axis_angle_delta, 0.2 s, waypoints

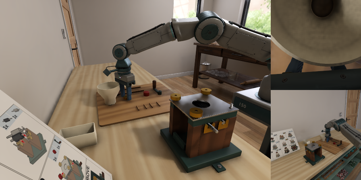R 685 -293 26, 0 0 -100, 36 -93 0, 45. Base. Camera 824 374 342, -25 -89 -39, -95 30 -6

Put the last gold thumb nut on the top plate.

position: 0.0 0.0 -0.2; rotation: -0.45 -0.88 -0.17 0.1
base: 0.0 0.0 0.0
